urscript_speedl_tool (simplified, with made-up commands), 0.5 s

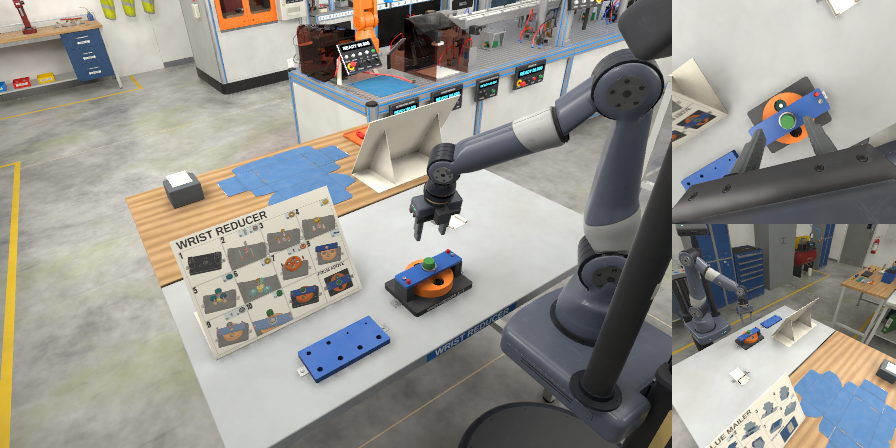R 184 651 900, -6 97 25, 96 -1 28, 56. Base. Camera 834, -4 56 83, 100 8 0

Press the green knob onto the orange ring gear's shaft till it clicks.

speedl(in_tool([-0.001, 0.000, -0.002, 0.00, 0.00, 0.00]), a=5)
rq_move(116)
set_base([0.000, 0.000, 0.000])
